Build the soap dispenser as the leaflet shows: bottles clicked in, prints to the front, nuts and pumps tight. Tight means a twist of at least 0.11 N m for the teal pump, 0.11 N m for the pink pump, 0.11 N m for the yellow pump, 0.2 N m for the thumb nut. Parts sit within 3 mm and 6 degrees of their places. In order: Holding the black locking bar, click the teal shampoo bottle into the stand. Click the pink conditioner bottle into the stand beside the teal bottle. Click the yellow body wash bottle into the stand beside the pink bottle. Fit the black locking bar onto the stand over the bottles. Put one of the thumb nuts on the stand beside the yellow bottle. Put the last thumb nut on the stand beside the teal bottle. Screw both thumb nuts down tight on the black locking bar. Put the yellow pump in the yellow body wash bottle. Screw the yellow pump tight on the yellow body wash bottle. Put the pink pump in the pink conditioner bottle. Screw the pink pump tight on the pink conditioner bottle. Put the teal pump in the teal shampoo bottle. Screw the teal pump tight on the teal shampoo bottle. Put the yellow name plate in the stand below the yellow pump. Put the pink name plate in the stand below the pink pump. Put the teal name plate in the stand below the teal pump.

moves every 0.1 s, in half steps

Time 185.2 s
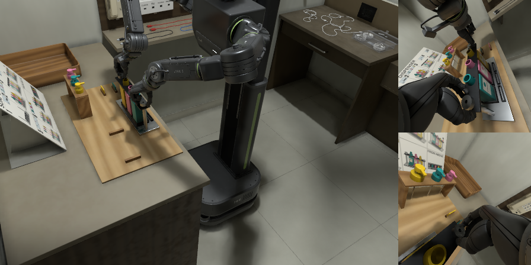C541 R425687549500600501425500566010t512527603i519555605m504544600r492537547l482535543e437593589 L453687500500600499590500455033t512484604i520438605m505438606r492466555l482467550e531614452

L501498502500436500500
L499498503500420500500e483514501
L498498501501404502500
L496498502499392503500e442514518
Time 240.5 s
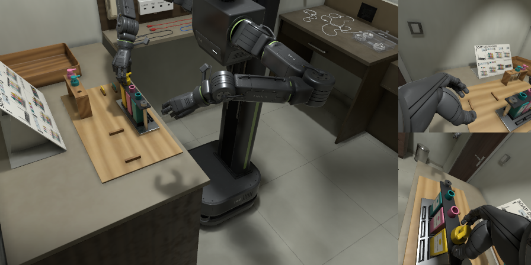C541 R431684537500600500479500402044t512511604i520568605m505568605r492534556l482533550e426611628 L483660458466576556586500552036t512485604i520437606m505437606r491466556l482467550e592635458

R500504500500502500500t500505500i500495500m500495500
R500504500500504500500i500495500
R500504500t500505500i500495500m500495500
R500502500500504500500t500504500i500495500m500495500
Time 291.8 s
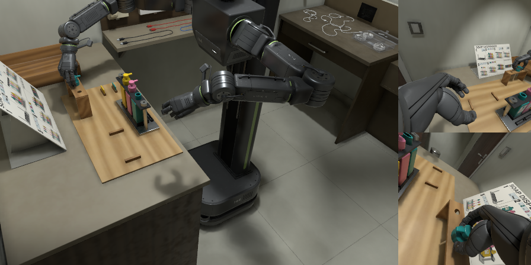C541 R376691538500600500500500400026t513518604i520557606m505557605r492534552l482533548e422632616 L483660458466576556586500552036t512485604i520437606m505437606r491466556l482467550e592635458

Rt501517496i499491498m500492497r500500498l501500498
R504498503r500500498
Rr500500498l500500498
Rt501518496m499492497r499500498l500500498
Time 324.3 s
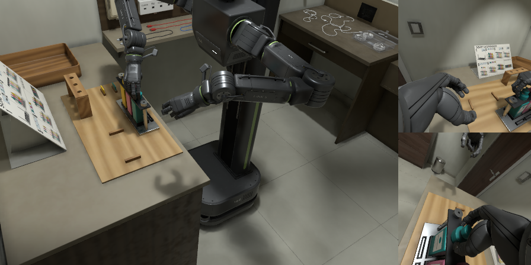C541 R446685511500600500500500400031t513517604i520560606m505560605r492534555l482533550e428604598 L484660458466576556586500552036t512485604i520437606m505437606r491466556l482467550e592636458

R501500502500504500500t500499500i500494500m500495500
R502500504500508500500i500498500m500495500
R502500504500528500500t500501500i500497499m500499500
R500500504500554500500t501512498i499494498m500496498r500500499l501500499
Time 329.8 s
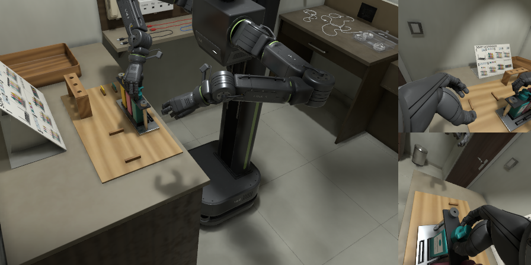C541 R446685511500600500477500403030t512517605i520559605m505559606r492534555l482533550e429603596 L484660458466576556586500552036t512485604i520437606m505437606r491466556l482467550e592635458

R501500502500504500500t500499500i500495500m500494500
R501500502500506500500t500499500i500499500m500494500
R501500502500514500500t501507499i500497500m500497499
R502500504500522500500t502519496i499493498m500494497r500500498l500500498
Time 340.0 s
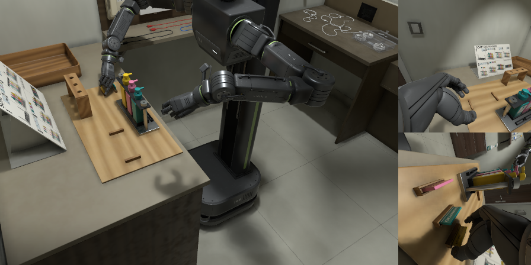C541 R397716565450581470551500414036t512510604i513581606m505536563r492534555l483533550e433642654 L483660459466576556586500552036t512485604i520437606m505437606r491466556l482467550e592635458

Rt500504500
Rt500504500i500503499
hold
Rt500498500
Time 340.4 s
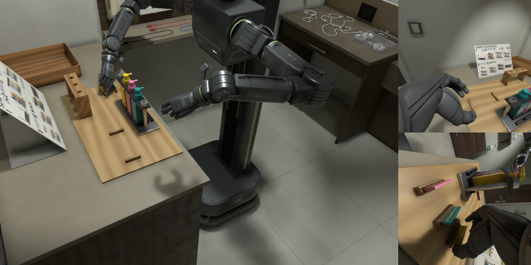C541 R397716565450581470551500414034t512513604i513583606m505536563r492534555l483533550e433641654 L483660459466576556586500552036t512485604i520437606m505437606r491466556l482467550e592635458

Rt501502500i500497501m500500499
Rt501505499i500495501m501500497r500500497l500500498
Rt501506500i500495501
Rm500500497l500500498
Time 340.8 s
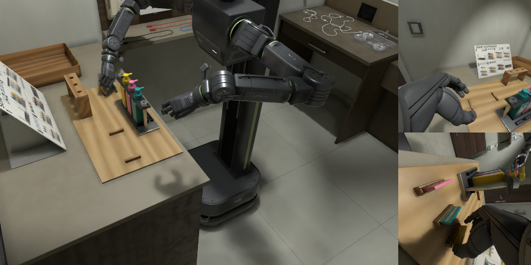C541 R397716565450581470551500414031t513514604i513578607m505537561r492534553l482533548e433641654 L483660459466576556586500552036t512485604i520437606m505437606r491466556l482467550e592635458

Rt500505500i500498500m500500497r500500498l500500498
Ri500498500r500500498
Rt501505499m500500497r500500498l500500498
Rt501506499i500498500r500500498l500501498
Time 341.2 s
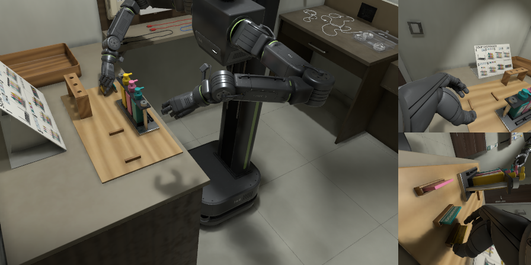C541 R397716565450581470551500414029t512515604i513575607m505537557r492534551l482533546e433641654 L483660459466576556586500552036t512485604i520437606m505437606r491466556l482467550e592635458

Rm500500497r500501498
hold
Ri500499500m500501498r500501499l500501499
Rt501506500r500501499
hold
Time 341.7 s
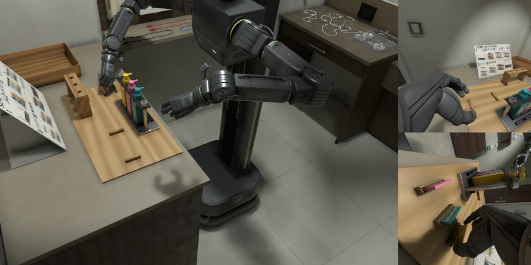C541 R397716565450581470551500414028t512515604i513573607m505537554r492535549l482535544e433641654 L483660459466576556586500552036t512485604i520437606m505437606r491466556l482467550e592635458

Rr500501499
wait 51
R502500499t501505499m500500501
R501500502t501499500i500501499m500499503r500499502l500500501
Rt500491500i500502499m500499506r500499503l501498504
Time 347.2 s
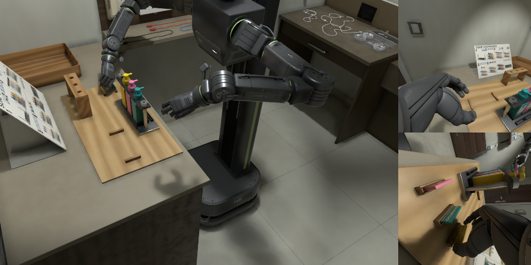C541 R397716565450581470551500414028t512515604i513573607m505537555r492535548l482535544e433642654 L483660459466576556586500552036t512485604i520437606m505437606r491466556l482467550e592635458

Rt500488500m500499507r500499507l501498506
Rt500489500i500502499m500500505r500499505
Rm500500503
Rr500500502l500500501
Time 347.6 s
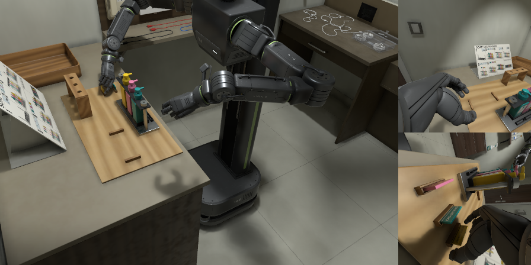C541 R397716565450581470551500414041t512503605i513576605m505536562r492534555l482533550e434642654 L483660459466576556586500552036t512485604i520437606m505437606r491466556l482467550e592635458

Rr500500501
hold
Rt500501500
R502498499t500504500i500495500
R504498498
Rt500504500i500495500
Rt500503500i500495500
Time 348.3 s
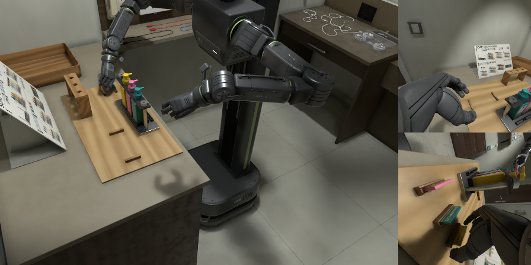C541 R397716565450581470551500414035t513506605i513571605m505536562r492534555l482533550e433642654 L483660459466576556586500552036t512485604i520437606m505437606r491466556l482467550e592635458

Rt500503500i500495500
Rt500503500i500495500
Rt500504500i500495500
Rt500504500i500495500
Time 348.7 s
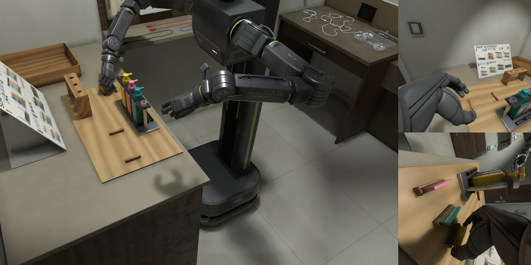C541 R397716565450581470551500414029t513509605i513566605m505536562r492534555l482533550e433641654 L483660459466576556586500552036t512485604i520437606m505437606r491466556l482467550e592635458

Rt500504500i500498500
Rt500499500i500499500
Rt500504499i500495499m500500499r500500499l500500499
Rt501507499i501492499m500500497r500500497l500500498
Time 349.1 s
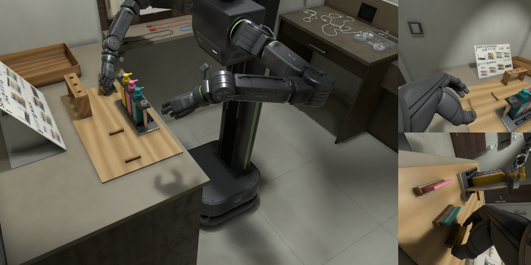C541 R397716565450581470551500414028t513510605i513565605m505536562r492534555l482533550e433641654 L483660459466576556586500552036t512485604i520437606m505437606r491466556l482467550e592635458

hold
Rt500508500i501492499m500500497l501500498
Rm500500497r500500498l501500498
Rr500500498
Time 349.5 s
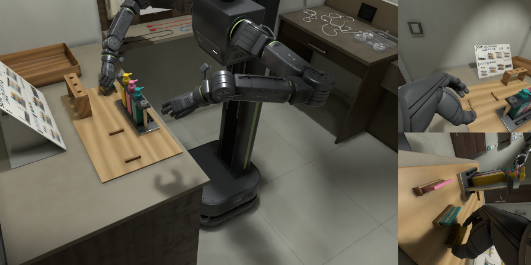C541 R397716565450581470551500414026t513512604i513564605m505536559r492534553l482533548e433642654 L483660459466576556586500552036t512485604i520437606m505437606r491466556l482467550e592635458

Rm500500497r500500498l500500498
hold
Ri500491499m500500498r500500498l500500498
hold
hold
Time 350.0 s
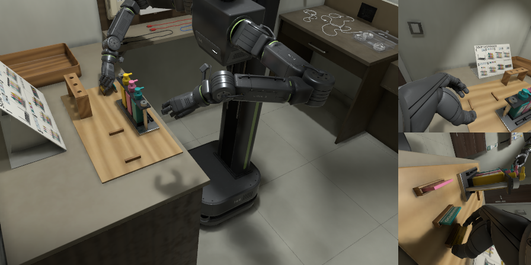C541 R397716565450581470551500414026t512512605i512564605m505536555r492534550l482533545e433641654 L483660459466576556586500552036t512485604i520437606m505437606r491466556l482467550e592635458

R502500499
Rm500501499r499501499l500501499
hold
hold
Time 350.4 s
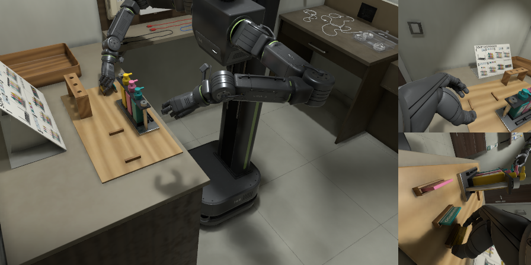C541 R397716565450581470551500414026t512511605i512564605m505537554r492534549l482533544e433642654 L483660459466576556586500552036t512485604i520437606m505437606r491466556l482467550e592635458

R504484503e499484503
R509468505e502474510
R530452512e508458521
R556446520e518458534
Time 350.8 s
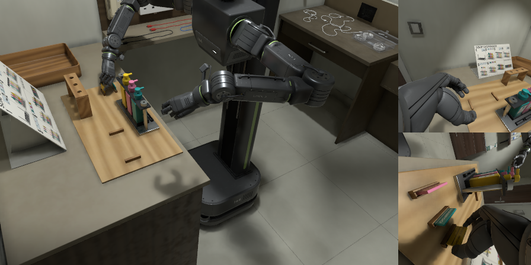C541 R398712565450581470551500414027t512511605i512564605m505537554r491534548l482534544e434638655 L483660459466576556586500552036t512485604i520437606m505437606r491466556l482467550e592635458

R582444530500498500500e534464555
R602444534e555488569
R612448531e558498572
R612456523
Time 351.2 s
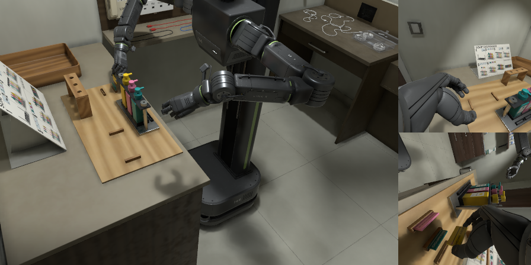C541 R414703570450581470552501415027t512511605i512564605m505537554r491534548l482534544e442634666 L483660459466576556586500552036t512485604i520437606m505437606r491466556l482467550e592635458

R603470503
R592484479500498500500
R579504452
R567518427
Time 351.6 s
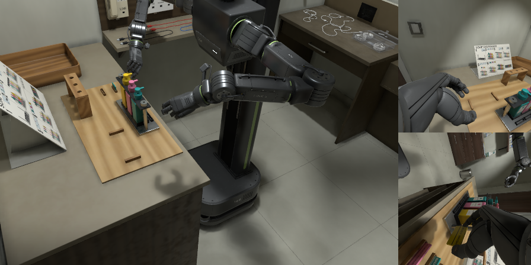C541 R430699568449581470552501415027t512511605i512564605m505537554r491534548l482534544e444635669 L484660459466576556586500552036t512485604i520437606m505437606r491466556l482467550e592635458

R555532406
R546538395
R537536401
R531532415
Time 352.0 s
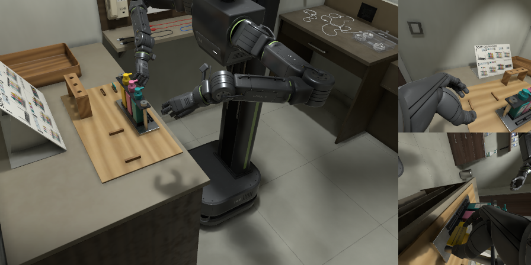C541 R438706551450581470553501415027t512511605i512564605m505537554r491534548l482534544e432644652 L483660458466576556586500552036t512485604i520437606m505437606r491466556l482467550e592635458

R521524437
R515516457
R508508479
hold
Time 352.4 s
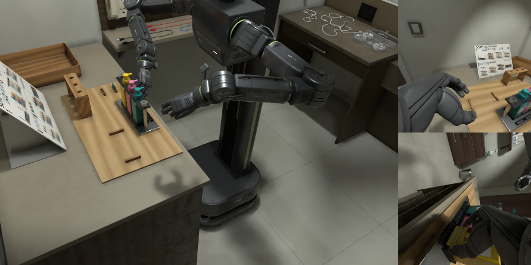C541 R441709542450581470553501415027t512511605i512564605m505537554r491534548l482534544e429649642 L483660458466576556586500552036t512485604i520437606m505437606r491466556l482467550e592636458

hold
R499500503
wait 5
R499500503
hold
hold
hold
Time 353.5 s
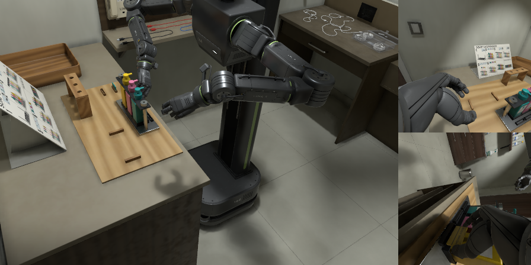C541 R441709542450581470553501415027t512511605i512564605m505537554r491534548l482534544e429650642 L483660458466576556586500552036t512485604i520437606m505437606r491466556l482467550e592635458

hold
R504502503
R504506503
R504510503500498500500t499508499r500501500l500501500
R501512502
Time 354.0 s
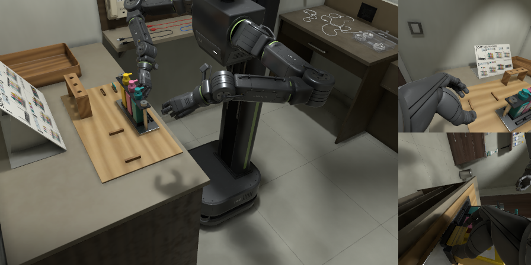C541 R441711542450581469553501415027t512511605i512564605m505537554r491535548l482534544e429650642 L483660458466576556586500552036t512485604i520437606m505437606r491466556l482467550e592635458

R501512502
R501512502500500500500
R501512502
R501512502
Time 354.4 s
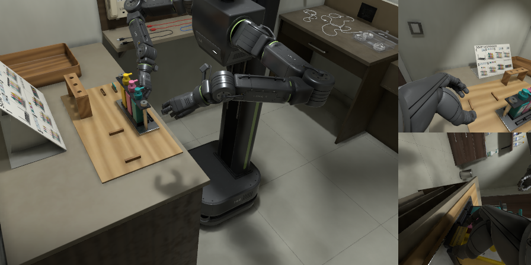C541 R441713542450581470553501415027t511511605i512564605m505537554r491535548l482535544e430651642 L483660458466576556586500552036t512485604i520437606m505437606r491466556l482467550e592635458

hold
hold
hold
Rt501506499i501494499
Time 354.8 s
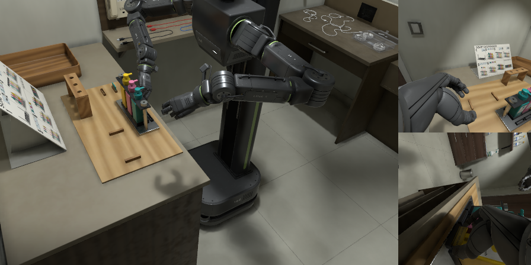C541 R441714542450581469553501415027t511511605i512563605m505537554r491535548l482535544e430652642 L484660459466576556586500552036t512485604i520437606m505437606r491466556l482467550e592635458

R501502502t500502500i500498500
Rt500499500i500501500
R501500502t500499500i500501500
Rt500498500i500502500
R502496504t500498500i500502500
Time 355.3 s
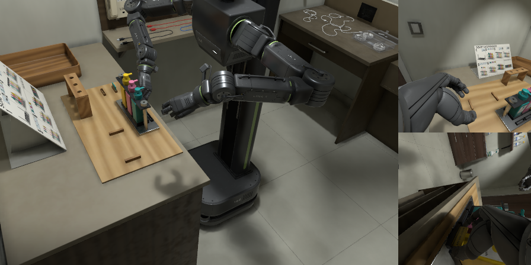C541 R441714542450581470553501415029t511510604i512565605m505537554r491535548l482535544e430652641 L483660458466576556586500552036t512485604i520437606m505437606r491466556l482467550e592635458

R503484507t500497500i500503500
R505470515t501499500i501504500m500499502r500500502l500500501
R500460529t501501500m500500505r500498503
R493458545499500498500m500499506l501498503
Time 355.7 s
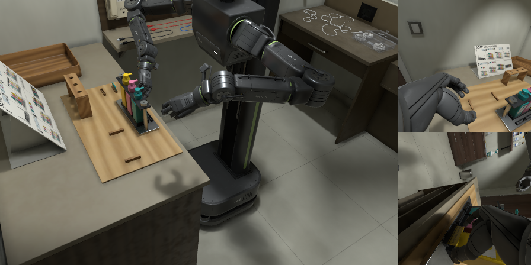C541 R442710544450581470553501415033t511508604i513569605m505537556r491535550l482535545e430650644 L483660458466576556586500552036t512485604i520437606m505437606r491466556l482467550e592635458

R476466566501502497500t501501500m500500505r500498503l500499503e521446568
R463478586m500500504
R451488598503502496500r500500502l500500501
R445496605r500500502l500500501
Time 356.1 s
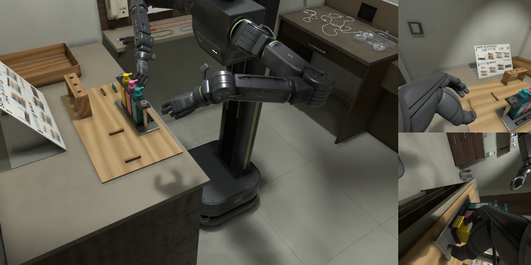C541 R436705557451582470553501415032t512509604i513570605m505537562r491533553l481534547e435640657 L483660459466576556586500552036t512485604i520437606m505437606r491466556l482467550e592635458

R443500604502502495500l500500501
R444500597l500500501
R450502583r500501501l501500501e556486558
R459502568501502497500e547500544
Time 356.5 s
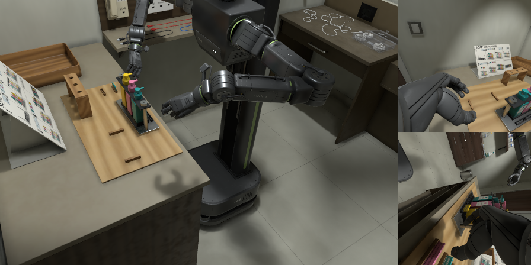C541 R428705572453583471552500415032t512509604i513570605m505537562r492533554l481534548e446634670 L483660459466576556586500552036t512485604i520437606m505437606r491466556l482467550e592635458

R472506548r500501501
R483506530l500500501
R492504515
Rl500499501
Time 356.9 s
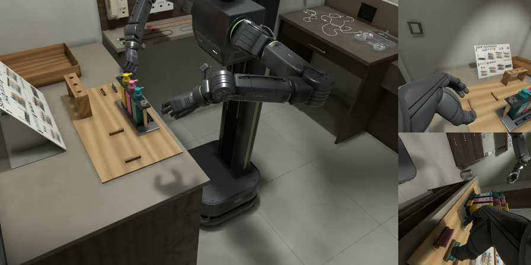C541 R423707580453584472552500414032t512509604i513570605m505537562r492534555l482533550e450635674 L483660459466576556586500552036t512485604i520437606m505437606r491466556l482467550e592635458

hold
R501500502
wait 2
R497512499t501499500i500501500
R495524498
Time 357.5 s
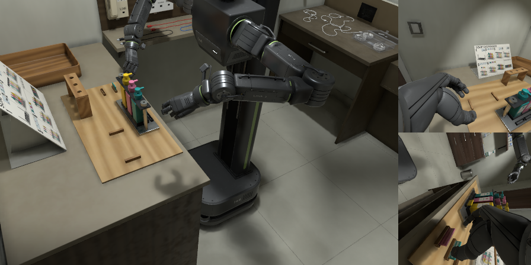C541 R423707581453584472551500414032t512509604i513570605m505537562r492534555l482533550e450635674 L483660459466576556586500552036t512485604i520437606m505437606r491466556l482467550e592635458

R492536497t500499500
R491538495i500501500
R493538494
R494530496
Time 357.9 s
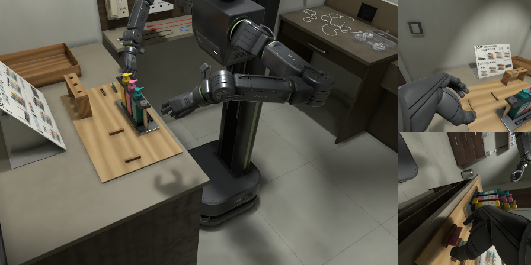C541 R421713580453584472552500414033t513508604i513571605m505537562r492534555l482533550e446636671 L483660459466576556586500552036t512485604i520437606m505437606r491466556l482467550e592635458

R497520499
hold
hold
hold
hold
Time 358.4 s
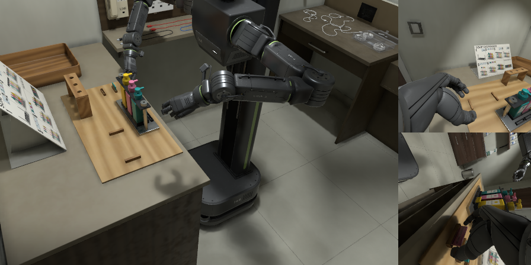C541 R420716579453584472552500414034t512508604i513571605m505537562r492534555l482533550e445637669 L483660459466576556586500552036t512485604i520437606m505437606r491466556l482467550e592635458

hold
hold
R502498499
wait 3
Rt500503500i500497500
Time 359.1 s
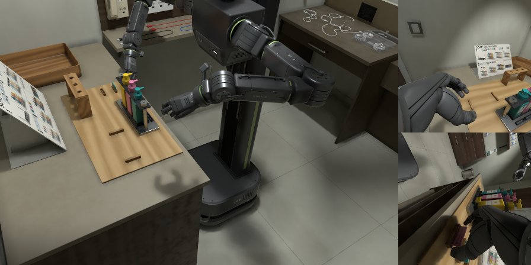C541 R420716579453584472552500414034t512508604i513571605m505537562r492534555l482533550e445637669 L483660459466576556586500552036t512485604i520437606m505437606r491466556l482467550e592635458

R501502502t500505500i500495500
R501500502i500495500
Rt500504500i500495500
Rt500504500i500495500
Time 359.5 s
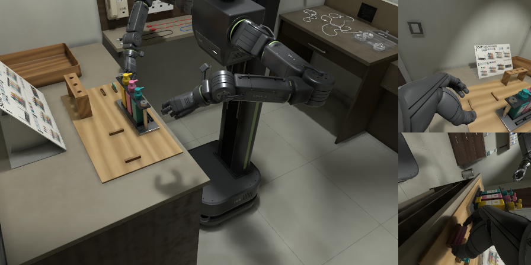C541 R420716579453584472552500414027t513512605i513567605m505537562r492534555l482533550e444637669 L483660459466576556586500552036t512485604i520437606m505437606r491466556l482467550e592635458

Rt500502500i500498500
Rt500507499i500494499m500500498r500500498l500500498
Ri501493499m500500497l501500498
Rt501509499i501492499r500500497
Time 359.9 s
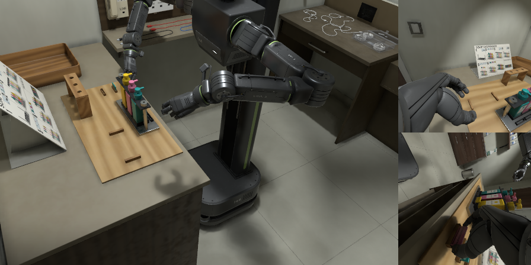C541 R420716579453584472552500414026t513513604i512565605m505537561r492534554l482533549e445637669 L483660459466576556586500552036t512485604i520437606m505437606r491466556l482467550e592635458

Ri501492499m500500497l501500498
Rm500500497r500500498
Rt500508499r500500498l500500498
R502492499m500500497r500500498l500500498
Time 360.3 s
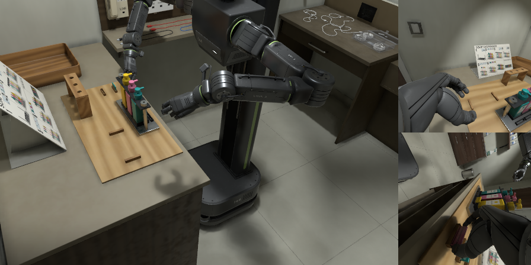C541 R420716579453584472551500414026t513513604i513565605m505537557r492534552l482533547e445637669 L483660459466576556586500552036t512485604i520437606m505437606r491466556l482467550e592635458

R505480496
R515472484m500500498r500500498l500501498
R529468467
R548470442500498500500
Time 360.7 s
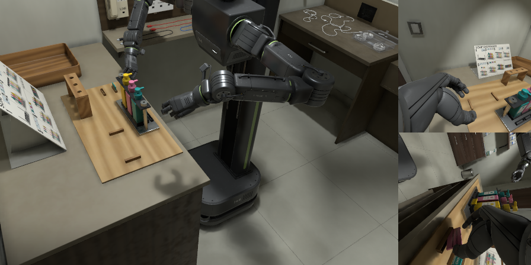C541 R423712576453584472551500414024t510512604i513559604m505537555r492534549l482534544e445636669 L483660459466576556586500552036t512485604i520437606m505437606r491466556l482467550e592635458

R566474418i500495499m500501499r500501499l500501499
R577478400i500498500
R569484408t509514500
R543492440496500497500t509510500i500498500r500501499
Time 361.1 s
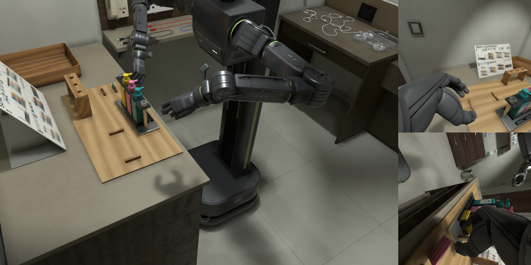C541 R433708562453584473552502415016t510518604i513557604m505538554r492535549l482534544e438641661 L484660459466576556585500552036t512485604i520437606m505437606r491466556l482467550e592635458

Rt502506500i500497500
Rt500497501i499503501m500499503r500500501l500499502
Rt500501501i499499501m500499509r500499507l500498506
Rt500502501i499498501
